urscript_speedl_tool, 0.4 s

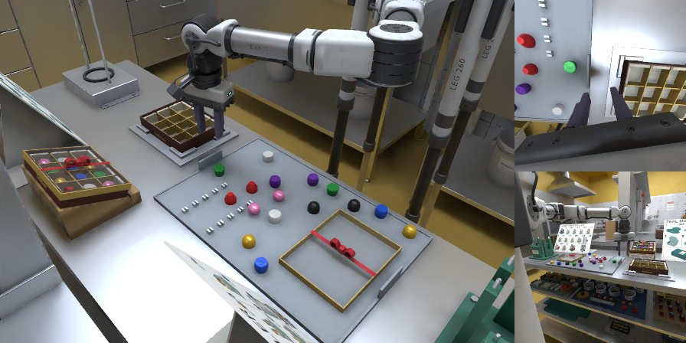R -106 521 788, 0 100 0, -89 0 46, 37. Camera 604, 0 63 77, 100 -1 0

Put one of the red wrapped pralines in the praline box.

speedl(in_tool([0.099, -0.200, 0.002, -0.02, 0.00, -0.68]), a=5)
rq_move(169)
